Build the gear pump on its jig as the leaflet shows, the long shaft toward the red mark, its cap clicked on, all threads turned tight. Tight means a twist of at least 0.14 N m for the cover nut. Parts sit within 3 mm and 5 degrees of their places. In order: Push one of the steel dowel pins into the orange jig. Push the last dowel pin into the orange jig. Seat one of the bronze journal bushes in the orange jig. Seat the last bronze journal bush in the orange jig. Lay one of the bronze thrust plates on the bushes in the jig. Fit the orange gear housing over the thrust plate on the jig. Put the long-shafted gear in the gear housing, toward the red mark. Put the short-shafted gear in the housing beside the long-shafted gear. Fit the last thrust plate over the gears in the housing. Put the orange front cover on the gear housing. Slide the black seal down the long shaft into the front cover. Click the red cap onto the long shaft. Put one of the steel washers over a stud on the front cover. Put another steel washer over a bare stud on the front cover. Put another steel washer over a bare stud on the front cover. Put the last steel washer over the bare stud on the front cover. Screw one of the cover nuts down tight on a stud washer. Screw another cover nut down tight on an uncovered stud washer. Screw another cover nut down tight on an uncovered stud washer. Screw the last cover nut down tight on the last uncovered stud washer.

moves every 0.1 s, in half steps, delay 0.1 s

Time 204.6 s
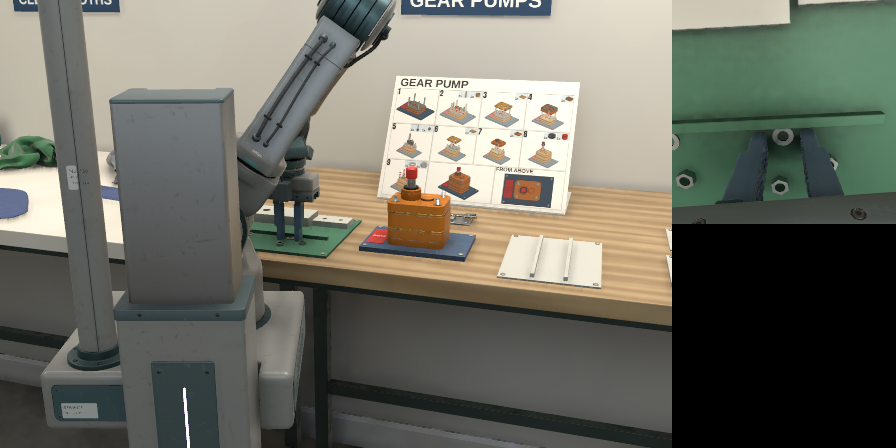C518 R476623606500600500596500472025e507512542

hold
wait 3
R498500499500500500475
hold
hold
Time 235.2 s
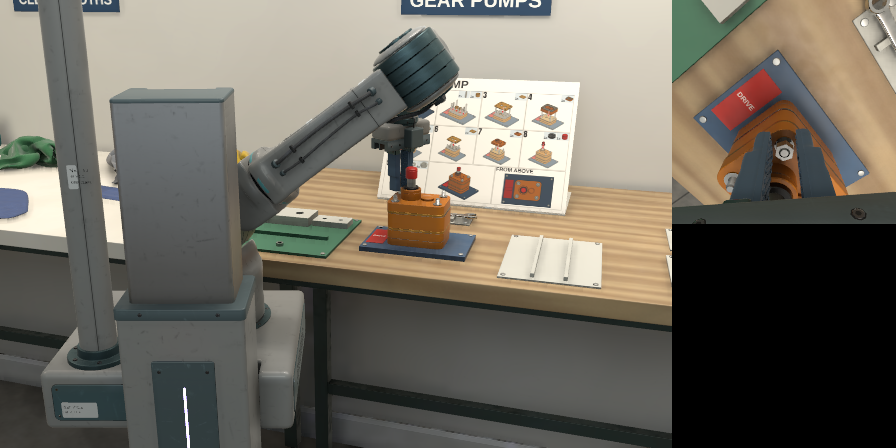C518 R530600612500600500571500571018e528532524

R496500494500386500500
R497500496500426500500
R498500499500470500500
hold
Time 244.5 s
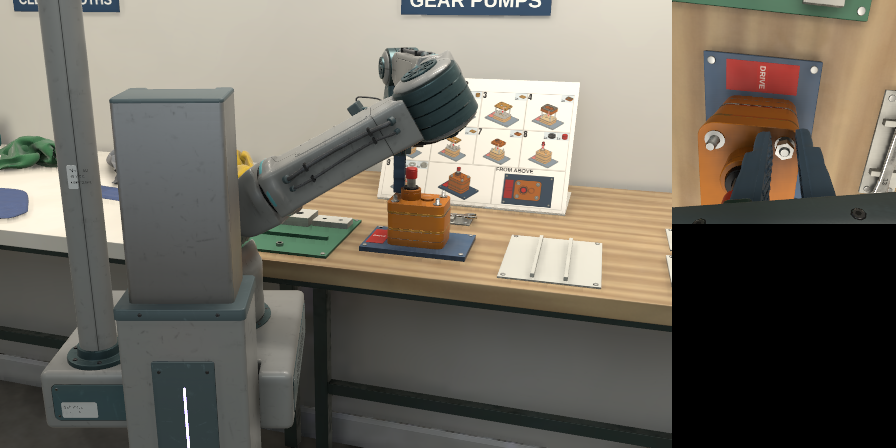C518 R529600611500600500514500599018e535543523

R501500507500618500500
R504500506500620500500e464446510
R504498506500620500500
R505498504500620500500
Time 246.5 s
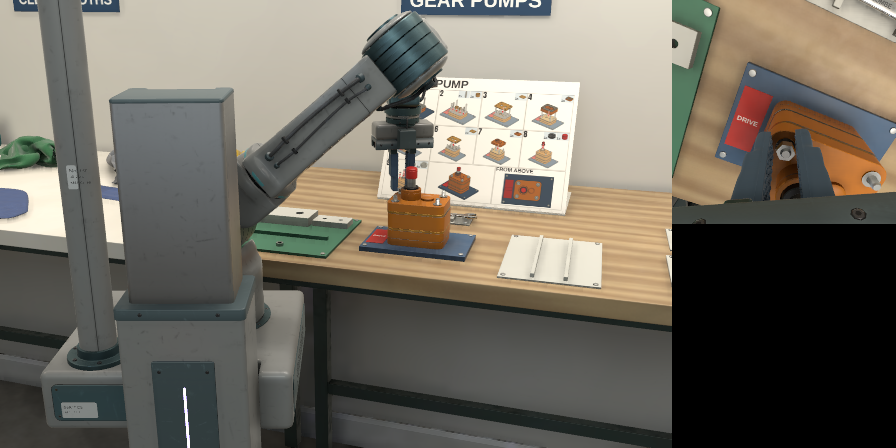C518 R530600612500600500597500526017e525529525

R494500495500380500500e539556492
R495502496500380500500e538558494
R495502496500388500500
R497500496500426500500
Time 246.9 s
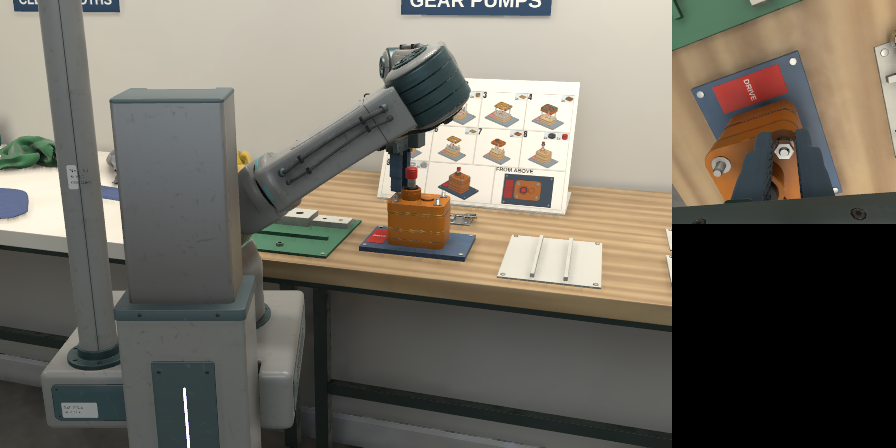C518 R530600611500600500545500589017e533540523

hold
R500500500500494500500
hold
R500500500
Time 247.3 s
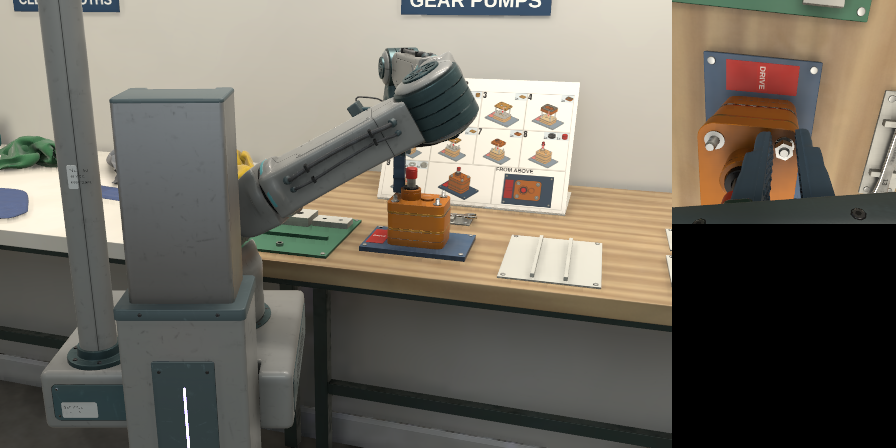C518 R529600611500600500514500599017e535543523

hold
R500500500500526500483
R501500503500570500500e483472503
R504500506500606500500
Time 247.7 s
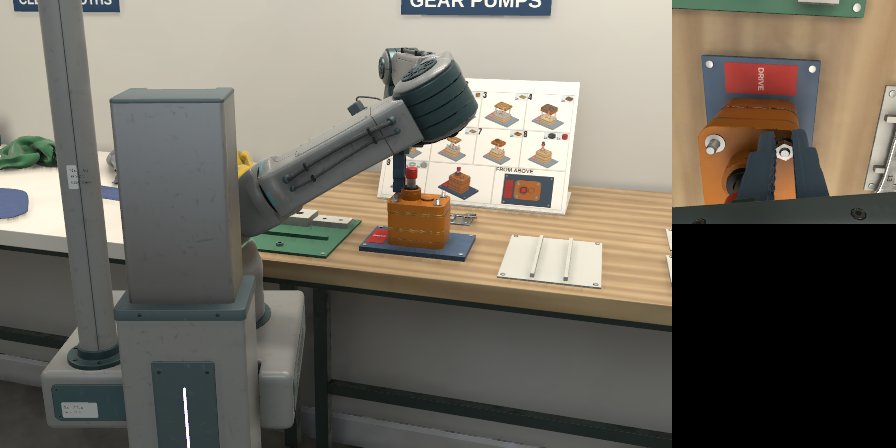C518 R529600611500600500525500597012e535543523

R504500506500618500500
R505500504498620499500e464446512
R506500505498620499500
R507500503500620500500
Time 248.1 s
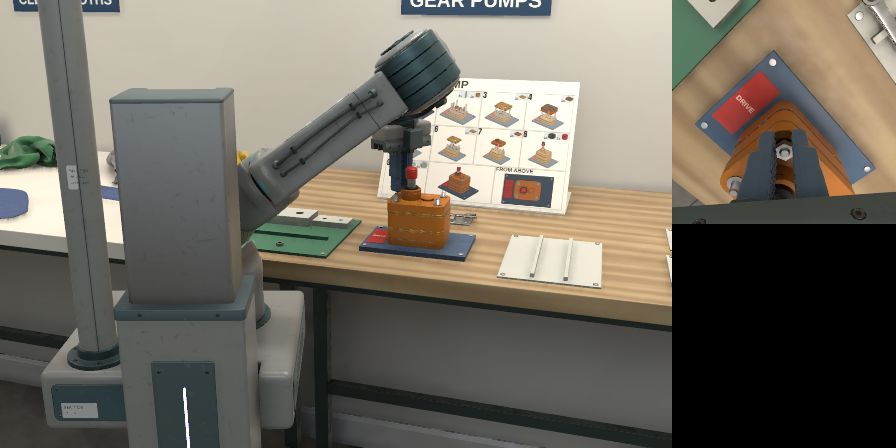C518 R530600612500600500588500548012e528533524

R506500501500620500500
R506498501500620500500e456452515
R507498499500620500500
R505498498500596500500
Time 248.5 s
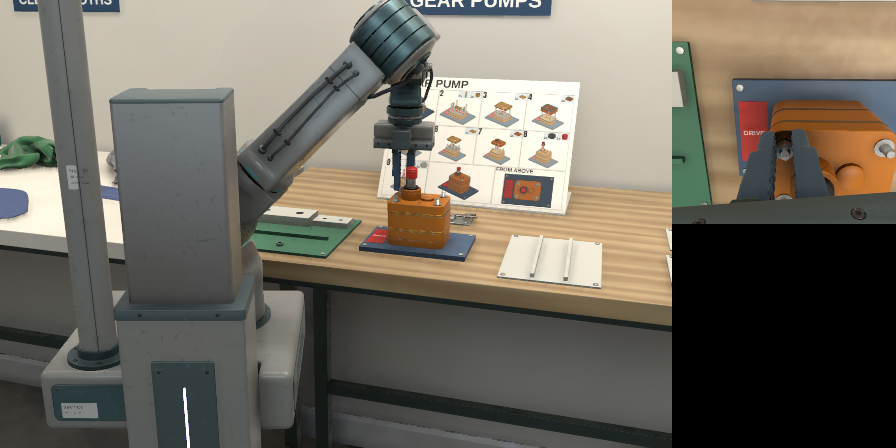C518 R531600612499600500594501467012e520523527

R503498499498550499500
R502498501498514499500
hold
hold
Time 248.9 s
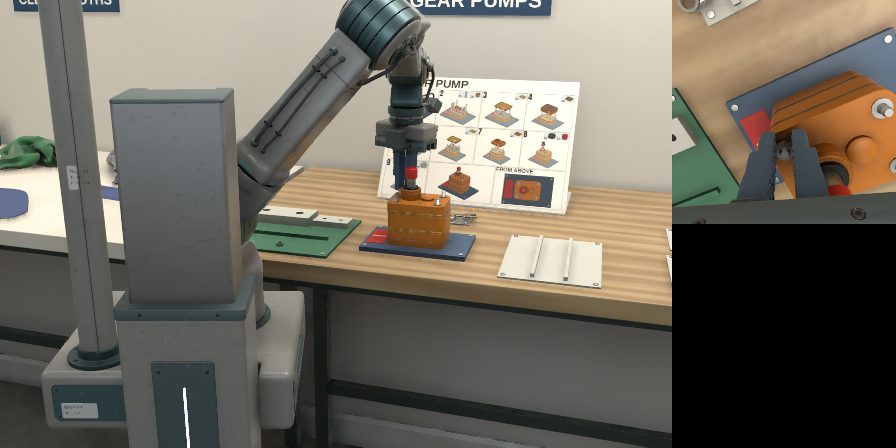C518 R532601612499600499579500438012e515518529

R496498503501452498510
R494498504500406500506
R495500502500380500500
R496502500500380500500e551554482
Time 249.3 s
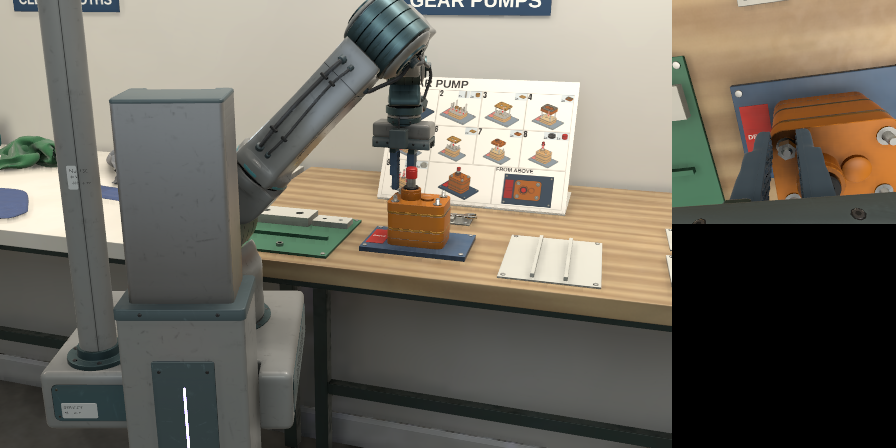C518 R531600612500600500597500474018e518521528

R494502499500380500500
R493500497500380500500
R495500496500380500500
R495500496500380500500e540558490
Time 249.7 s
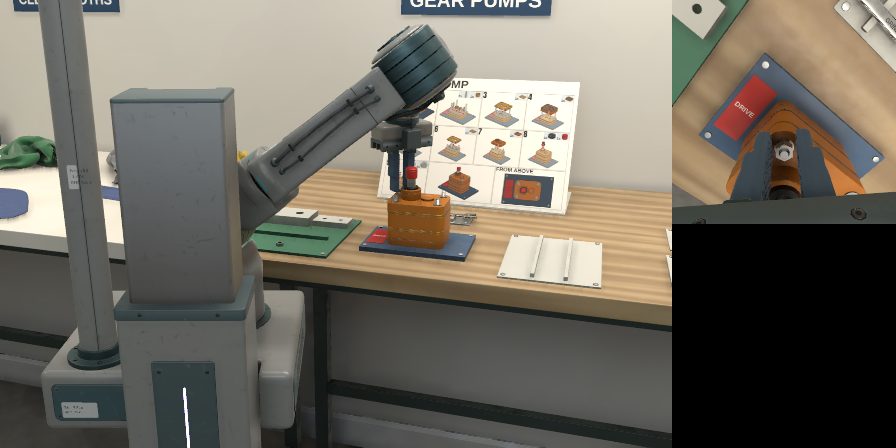C518 R530600612500600500584500555018e527531525

R495500496500380500500
R495502496500388500500
R498500495500426500500
hold
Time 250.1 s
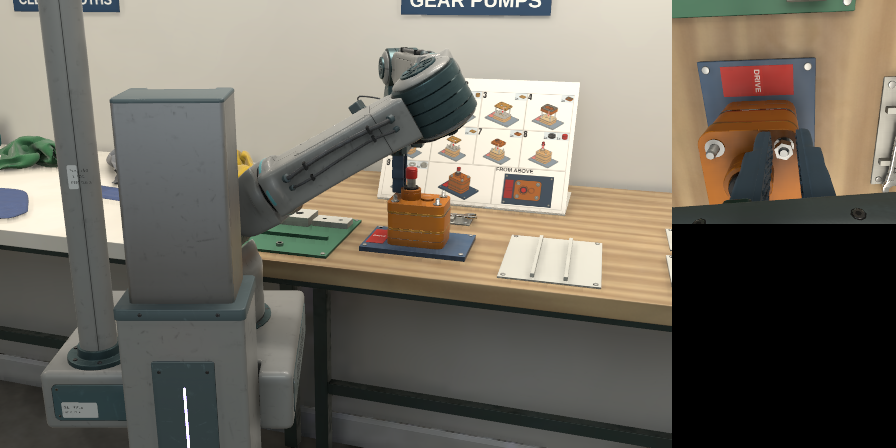C518 R529600611500600500519500598018e534542523

hold
hold
R500500504500546500482e491484505
R502500505500592500500
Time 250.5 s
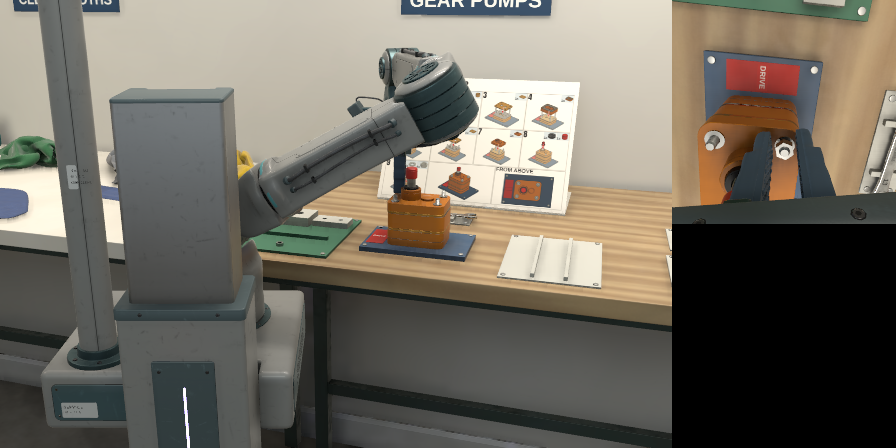C518 R529600611500600500516500599018e535544523

R503500508500618500500
R504500506500622500500e464446510
R505500504500622500500
R506500505500620500500
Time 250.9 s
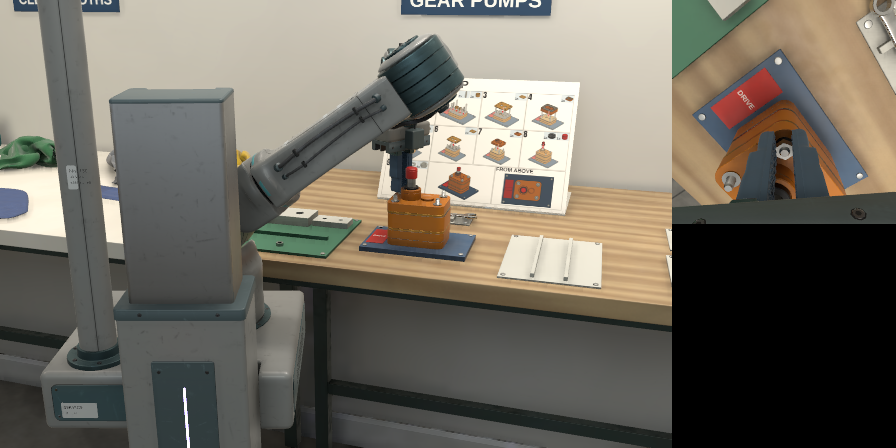C518 R530600612500600500582500557012e530535524

R507500503498620499500e457448515
R508498502498620499500e457452515
R506498501500620500500e455452516
R506498501501612498500
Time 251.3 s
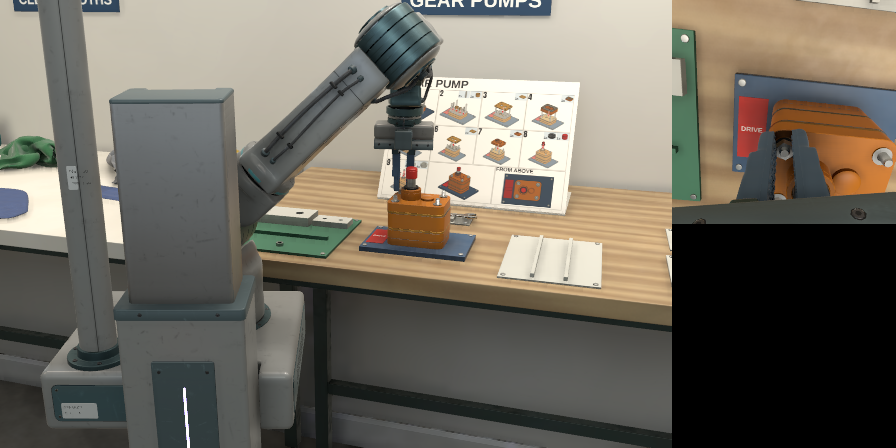C518 R531601612499600500597501477012e521524526

R504498500501574498500
hold
hold
hold
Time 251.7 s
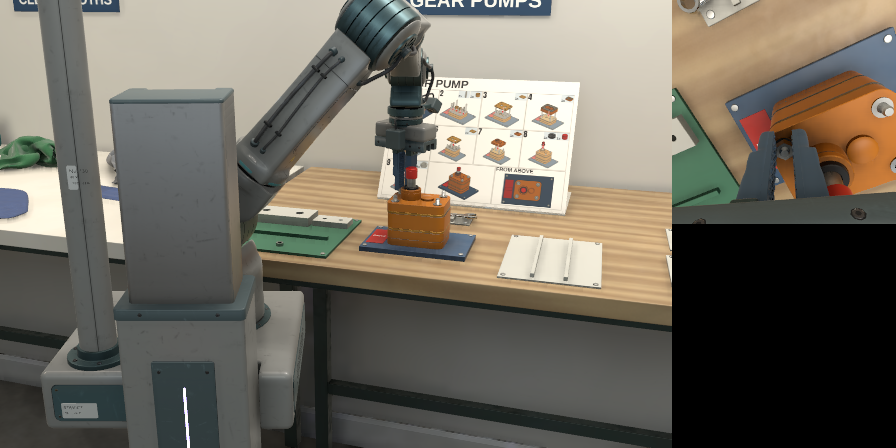C518 R532601612500600500579500438012e515518529

R498498504500452500510
R496498505500406500505
R494500504500380500500
R494502499500380500500e551554482
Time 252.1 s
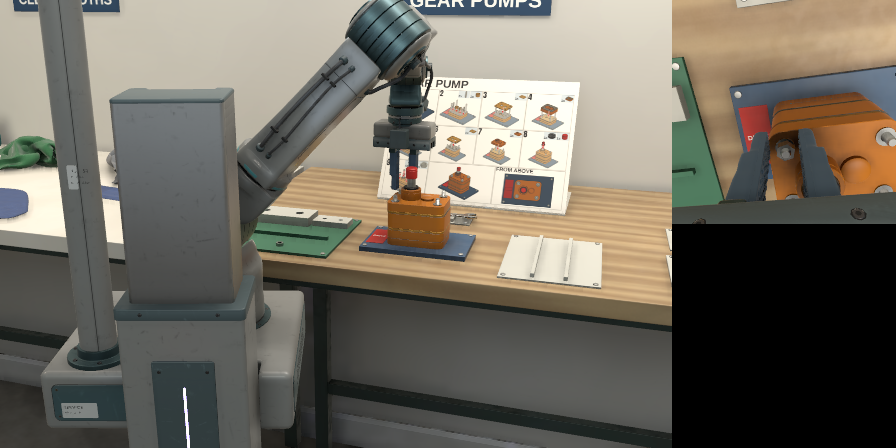C518 R531600613500600500597500474022e518521528

R492500498500380500500
R495500497500380500500
R495500497500380500500e540556490
R495500496500380500500
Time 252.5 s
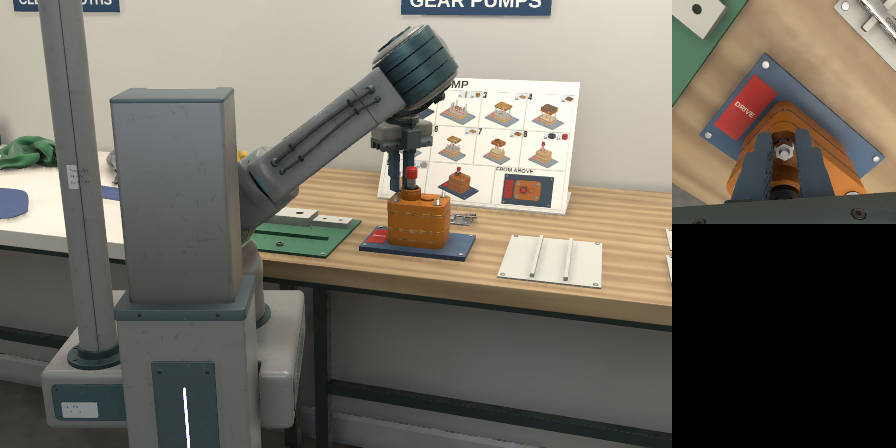C518 R530600612500600500584500555017e528531524

R496500494500380500500
R496500494500388500500e531552495
R497502496500426500500
R500502500500468500500
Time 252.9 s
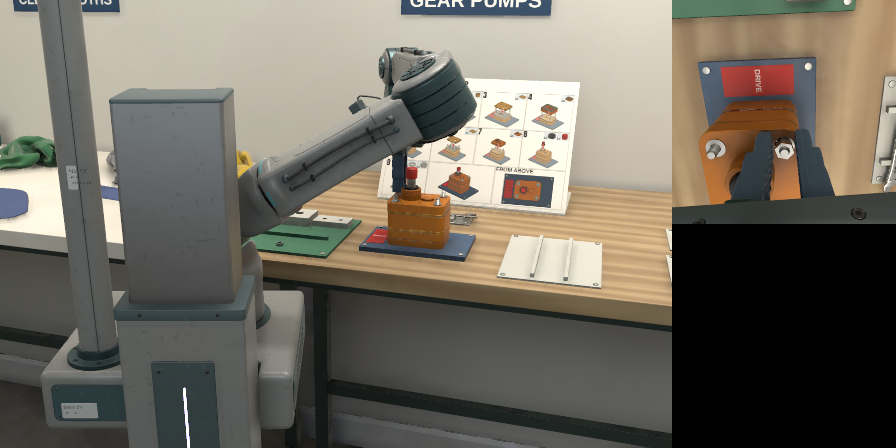C518 R529600611500600500520500598017e535542523

hold
hold
hold
R499500502500548500483
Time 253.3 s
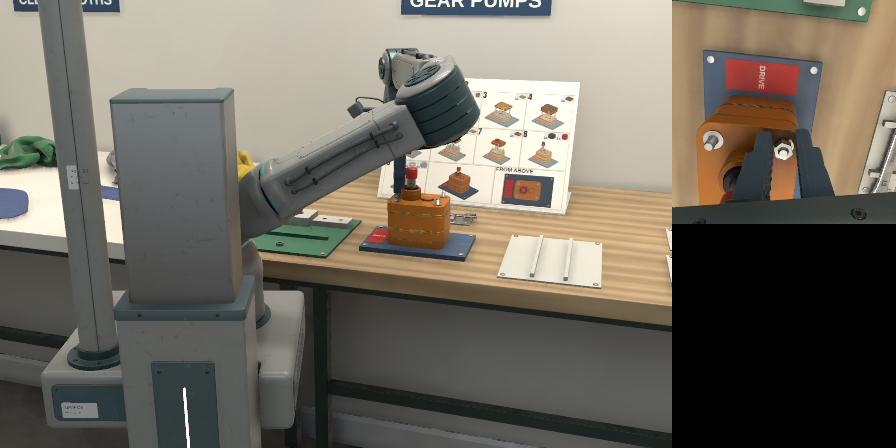C518 R529600611500600500513500599017e536545523

R500500504500594500500
R502498505500618500500e467446504
R504498506500620500500
R506498505500620500500e464450510
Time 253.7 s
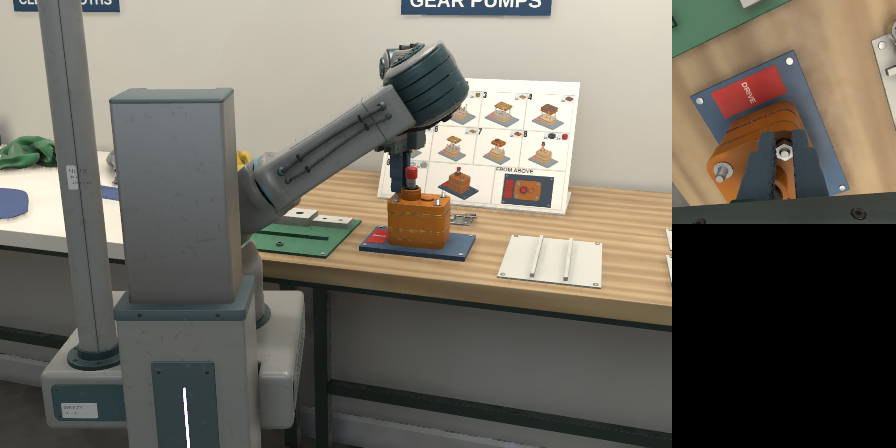C518 R530601612500600500568500573012e532537523

R507498503500620500500e463448513
R507498503500620500500e460450514
R506498501498620499500e455448516
R507498499498620499500
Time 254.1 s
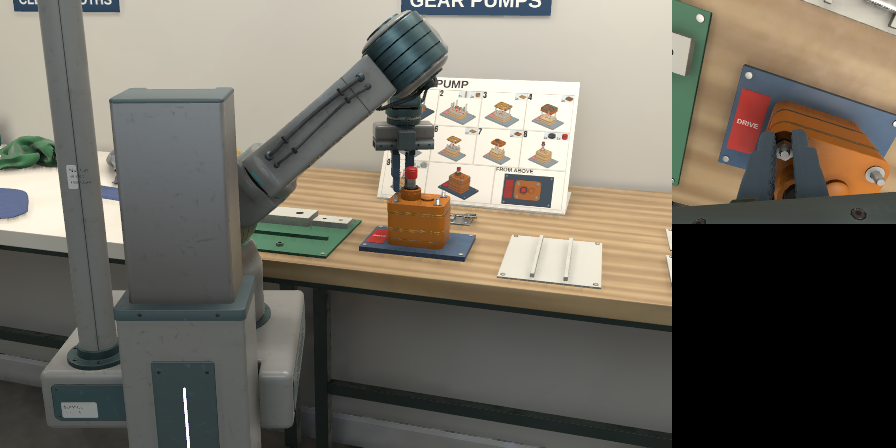C518 R531601612500600500600500498012e524527525

R507498499500612500500
R504498500500574500500
hold
R501498503500506500500
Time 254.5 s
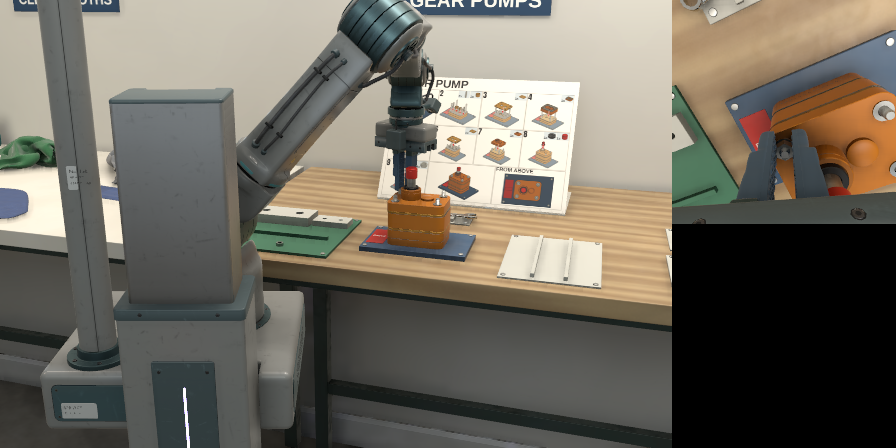C518 R532601612499600500579500439012e516519529

hold
hold
R498498504501452498510
R496498505501404498506
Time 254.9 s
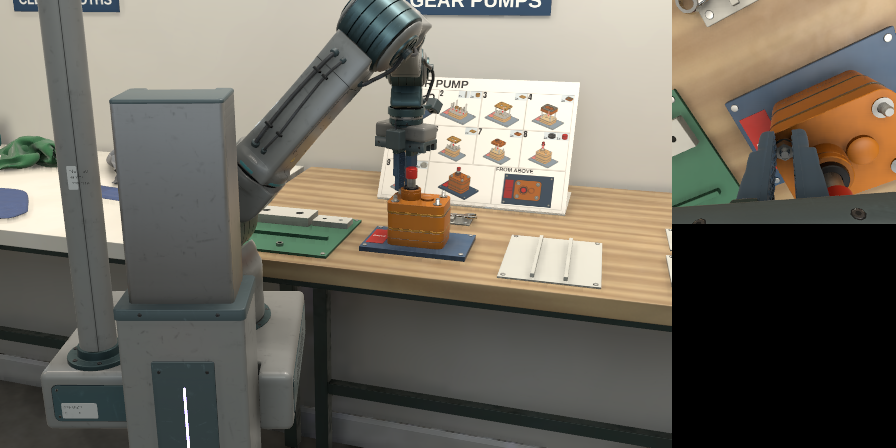C518 R532601612500600499579500439012e515518529

R493500501500378500500
R494500499499378502500e551556480
R494500499500380500500
R495500497500380500500
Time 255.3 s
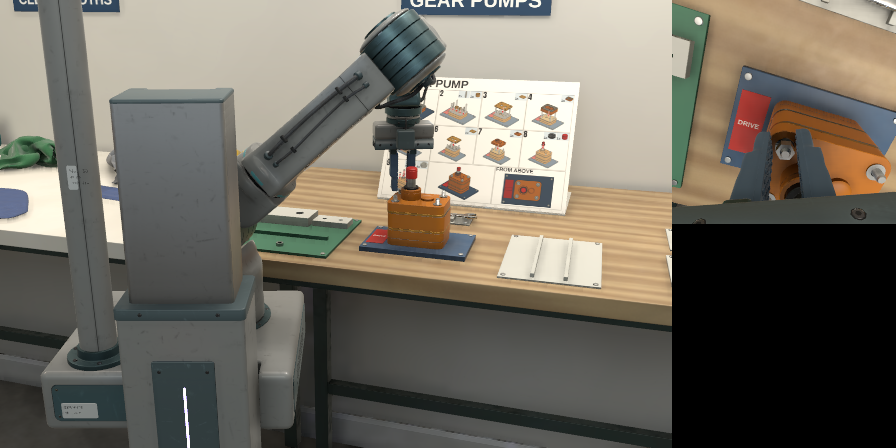C518 R531600612500600500599500516018e523527526

R494500495500380500500e541556488
R494500495500380500500e539558492
R497502496500380500500e536556495
R497502496500388500500
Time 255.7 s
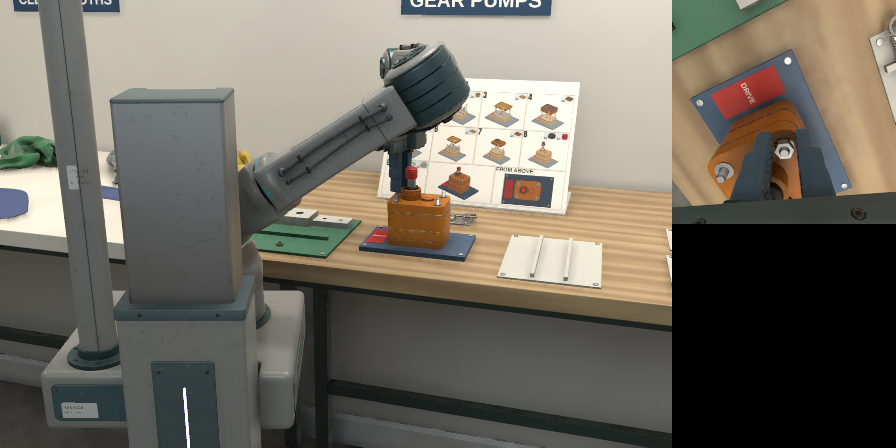C518 R530600612500600500554500584018e532538523

R497500496500428500500
R499500497500470500500
hold
hold
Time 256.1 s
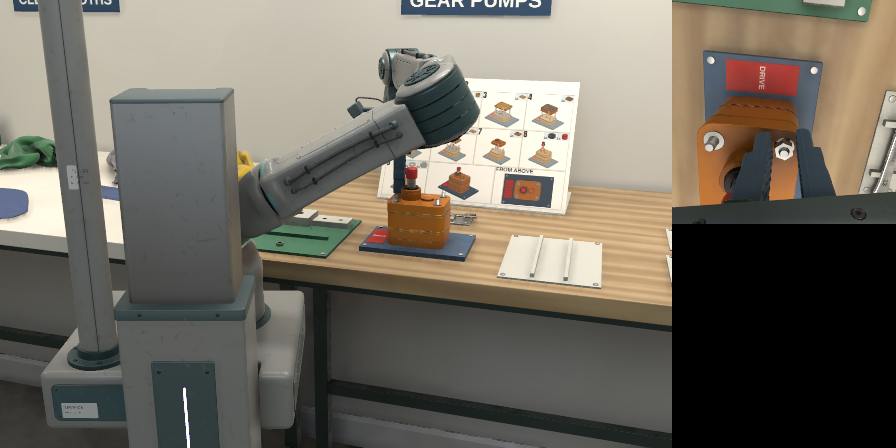C518 R529601611500600500514500599018e536544523

R501500503500548500482e490482502
R502500505500594500500
R502498505500618500500
R504498506500620500500e465448508
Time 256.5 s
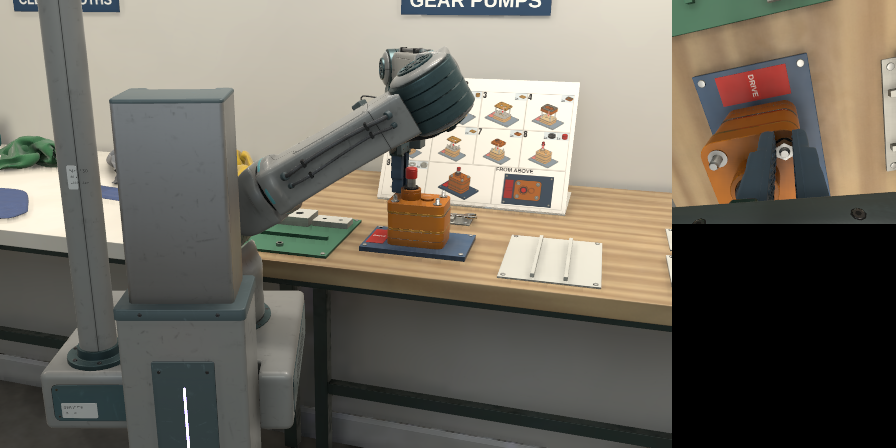C518 R530601611500600500552500585012e534541523

R505498504500620500500
R506498505500620500500
R507498503498620499500
R508498502498620499500e459450516
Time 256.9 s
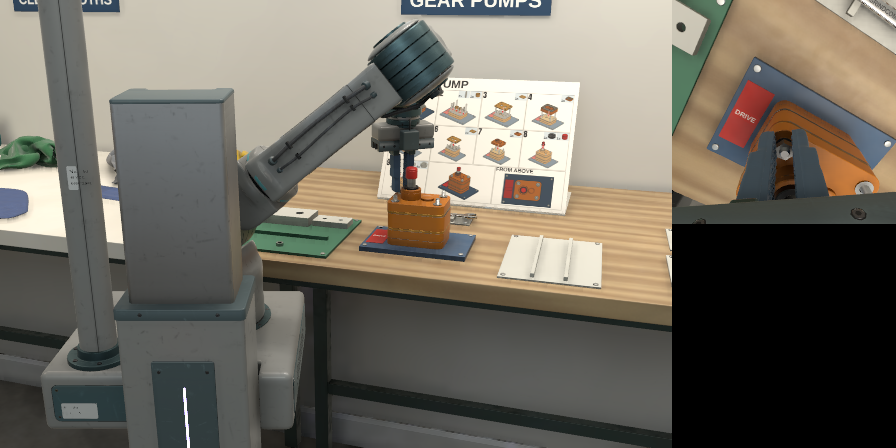C518 R531601612500600500598500519012e526530525

R506498501500620500500
R507498499501612498500
R504498500501574498500
hold
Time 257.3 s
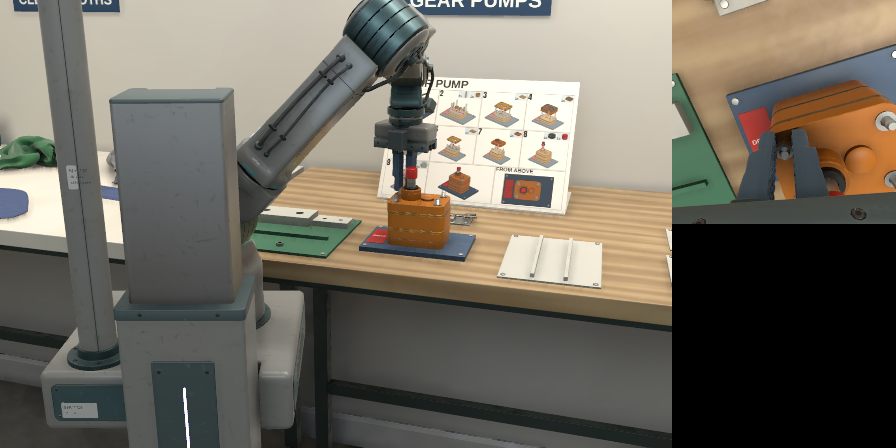C518 R532601612500600500582500443012e517520528

hold
R501498503500500500500
hold
hold
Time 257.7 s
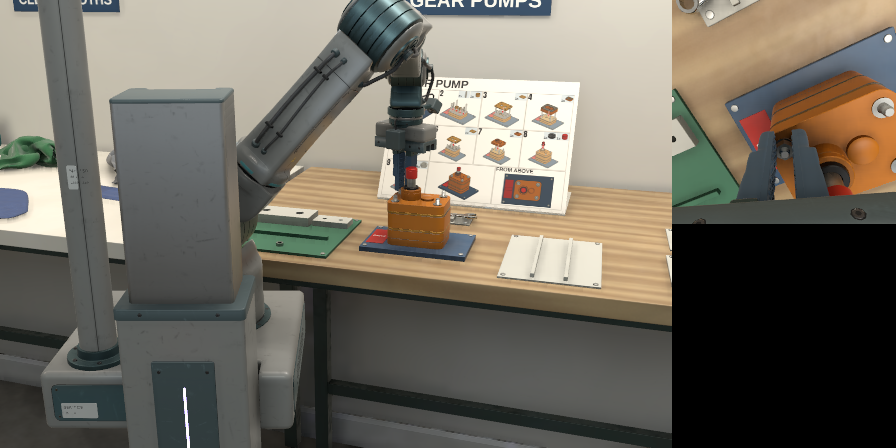C518 R532601612500600500578500438012e516518528

R498498504500452500510
R496498505500404500506
R495498502500378500500
R494500499500378500500e549556481
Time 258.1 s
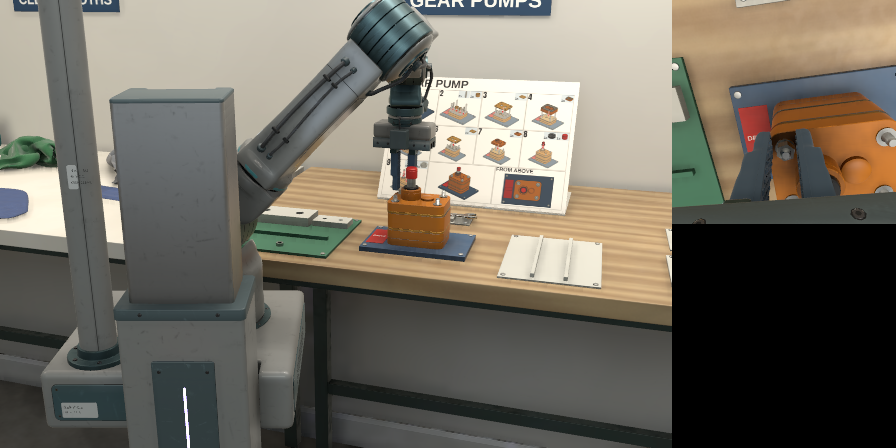C518 R531601613500600500597500474018e519522528

R492502498500380500500
R494502499500380500500
R495500497500380500500
R494500495500380500500e539556492
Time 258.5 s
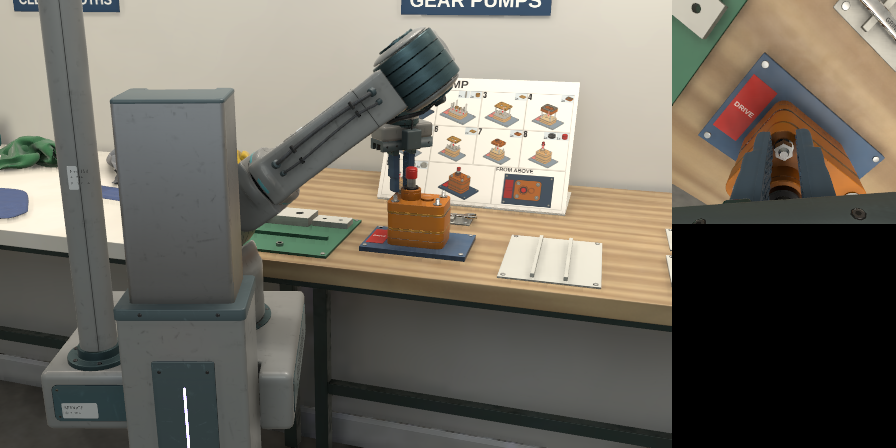C518 R530601612500600500583500555018e528532524

R496500494500380500500e537558491
R498500495500388500500
R497500496500426500500
hold
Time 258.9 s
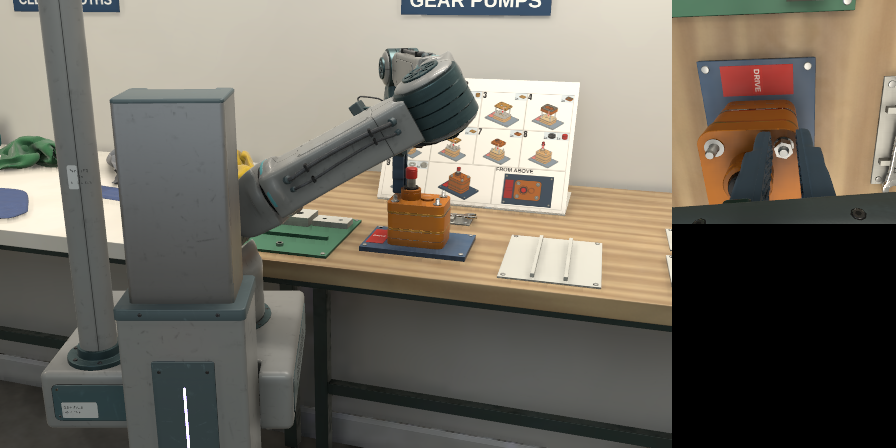C518 R530600611500600500519500598018e535543523

hold
hold
R501500503500546500482
R502500505500594500500e478462505
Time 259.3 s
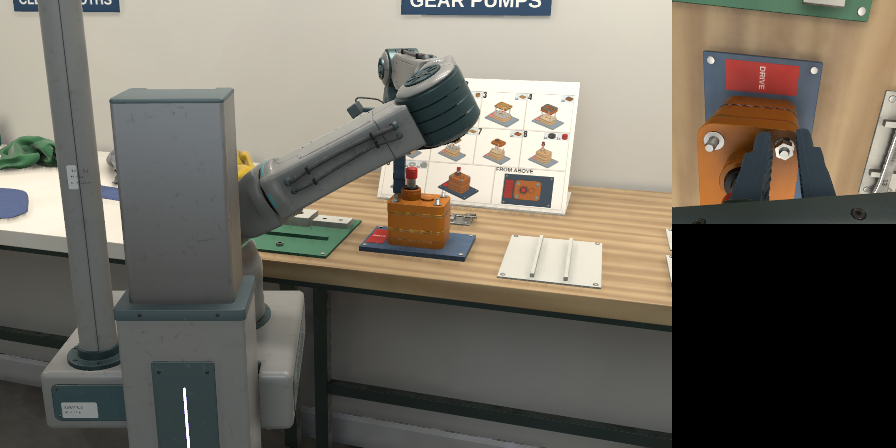C518 R529601611500600500515500599018e536545523

R504500506500618500500
R504500506500620500500
R506500505500620500500e464446510
R507498503500620500500e464450512
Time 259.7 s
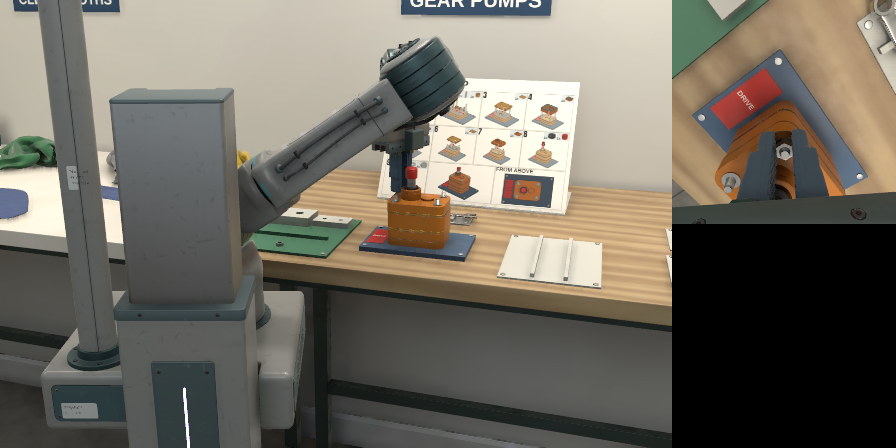C518 R530601612500600500582500557012e530535524

R507498503500620500500e461450513
R506498501500620500500e456448515
R506498501500620500500
R507498499498612499500
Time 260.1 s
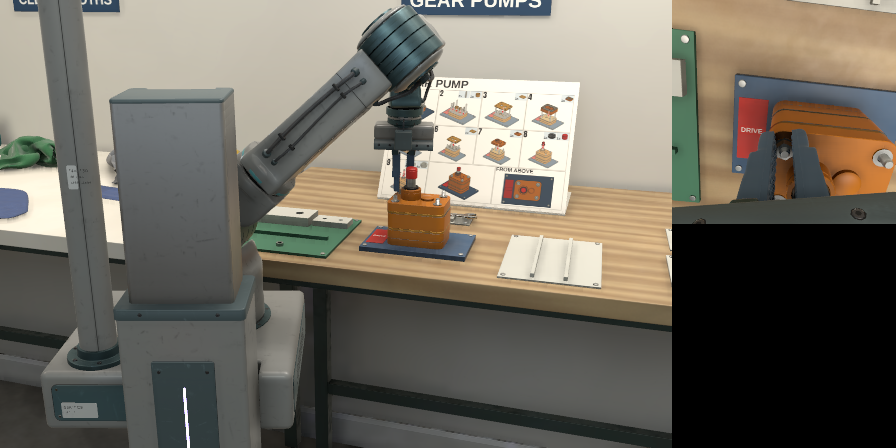C518 R531601612499600500597501477012e522525526

R504498500498574499500
hold
R501498503501506498500
hold
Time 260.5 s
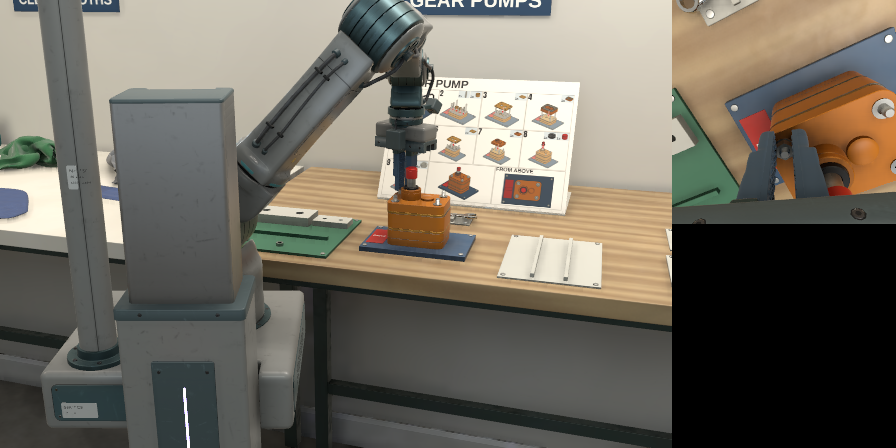C518 R532601612500600499579500438012e516519529

hold
hold
R498498504500452500510
R496498505502404501506
R495500502502378501500e552554478
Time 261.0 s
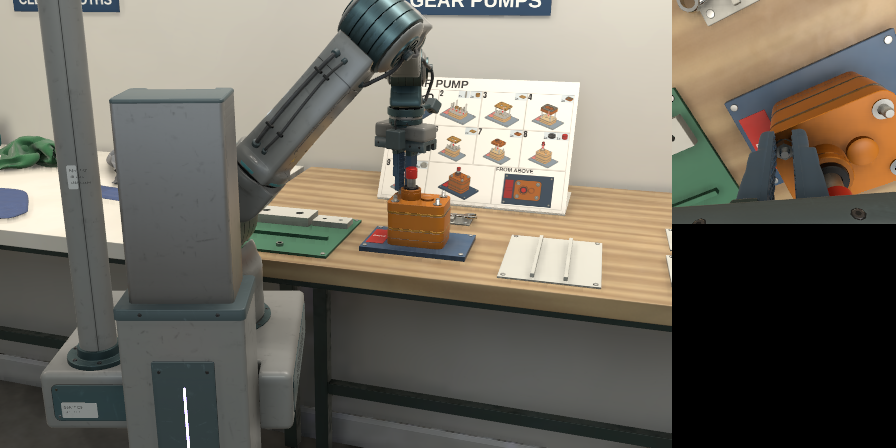C518 R532601612500600499584500445020e517519528

R494500499500378500500
R492500498500380500500
R492500498500380500500e543556489
R495502496500380500500e541558488
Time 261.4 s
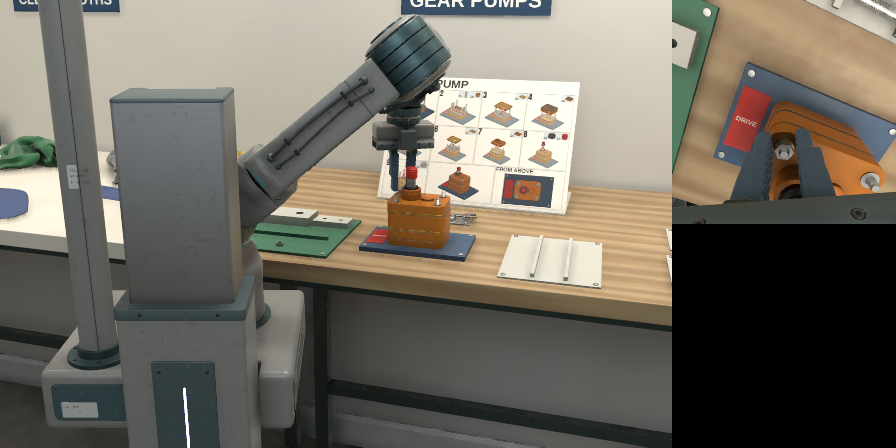C518 R530600613500600500596500526018e526530525

R495502496500380500500
R495500496500380500500
R496500494500388500500e530552497
R500500496500426500500
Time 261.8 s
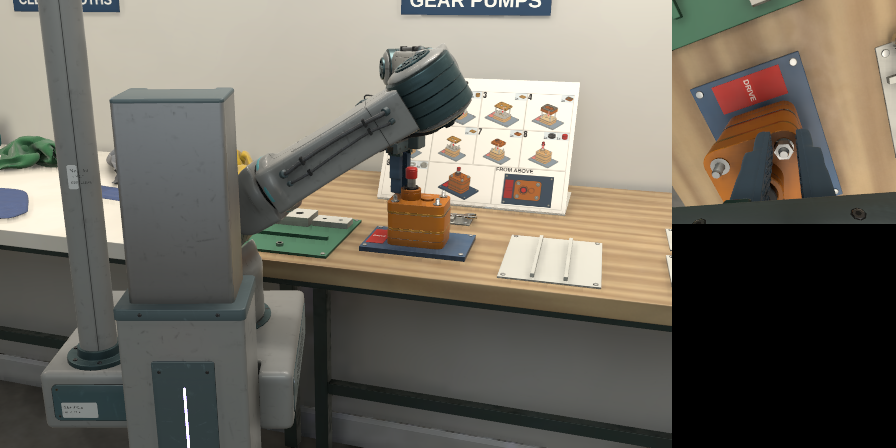C518 R529601612500600500545500589018e534541523

hold
hold
hold
hold
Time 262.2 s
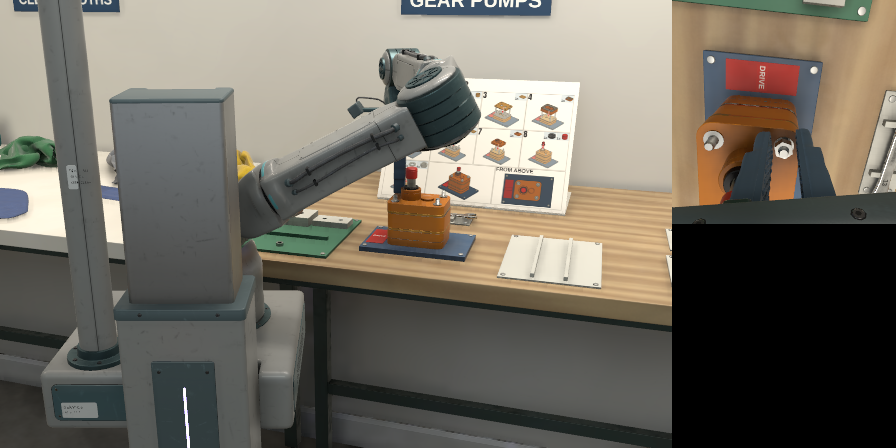C518 R530601611500600500514500599018e536545523

R499500502500546500482
R500500504500592500500e476458504
R502498505500618500500
R504498506500620500500e467448509
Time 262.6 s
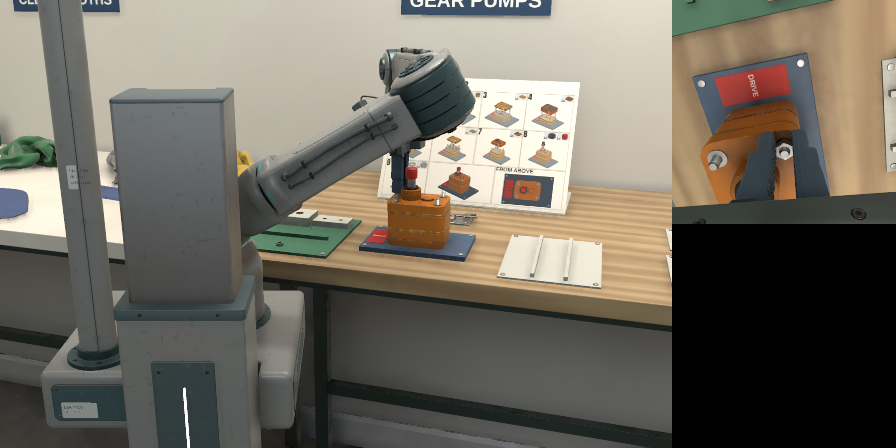C518 R530601611500600500552500586012e534541523

R505498504498620499500
R506498505498620499500
R507498503500620500500e458448514
R508498502501620498500e458452514
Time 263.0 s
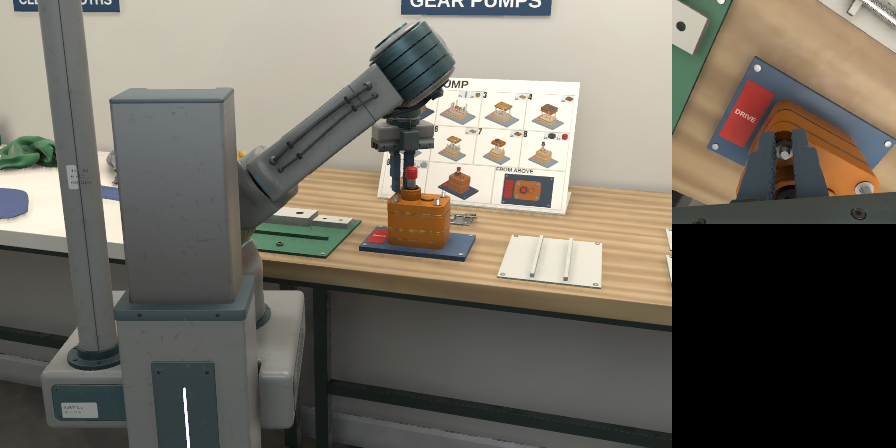C518 R531601612500600500598501519012e527530525

R506498501501620498500e456452515
R507498499500614500500
R497500501500466500500
hold
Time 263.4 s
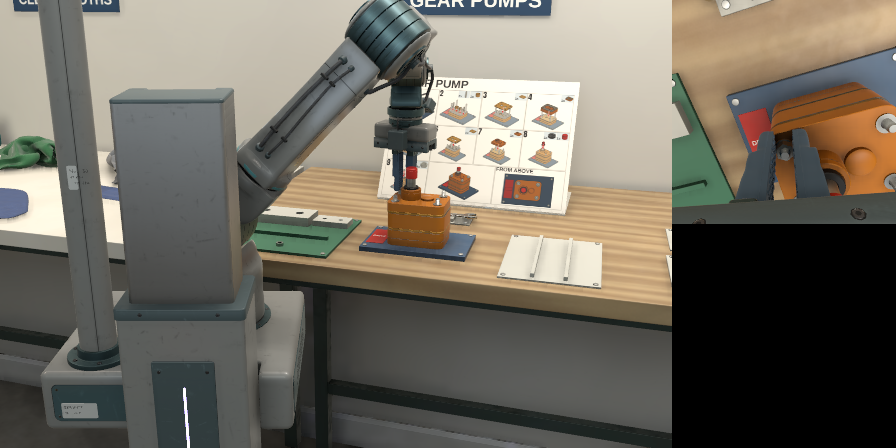C518 R532601612500600500585500447013e518521527

hold
hold
hold
R501500498499510502500
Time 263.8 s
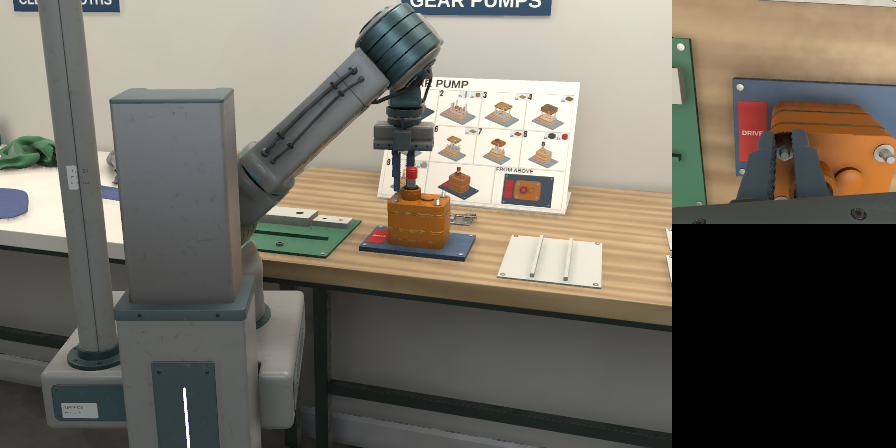C518 R531601612500600500598500481012e522525526

R501498498499520502500
R501498498500516500500
hold
hold
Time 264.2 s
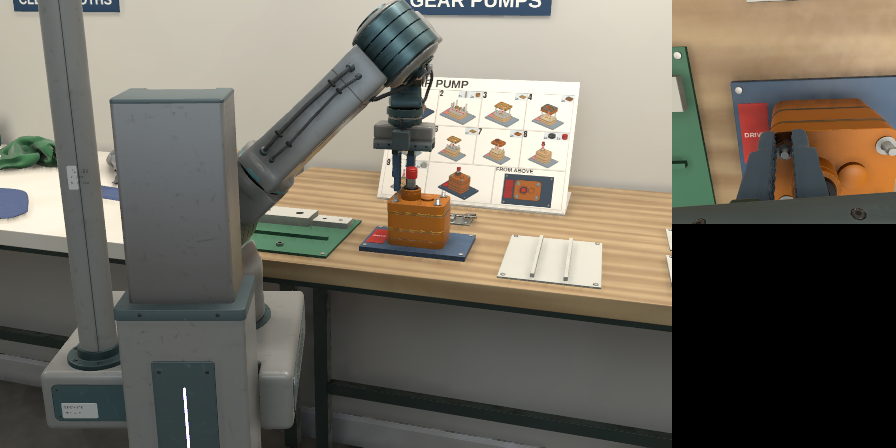C518 R531601612500600500596500473012e521524526

R500498500500502500511
hold
R500496500
R500482500
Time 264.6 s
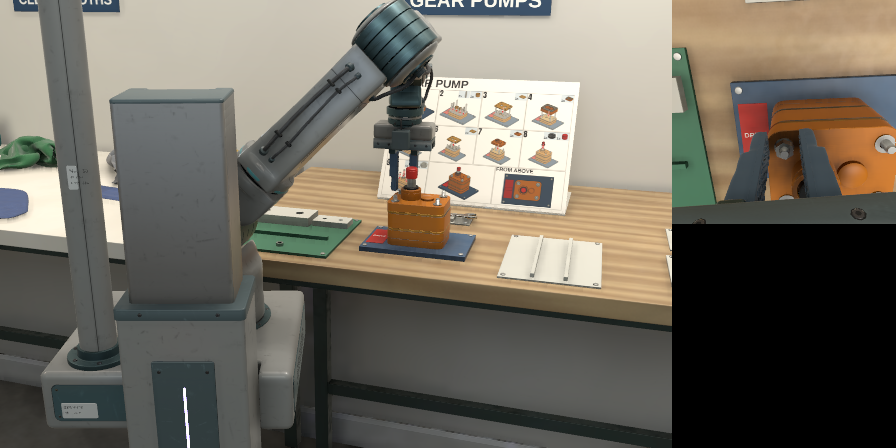C518 R531601612500600500596500472023e521523526

R498466499
R492458498500498500500
R484460497498492499500
R467476491500482500500
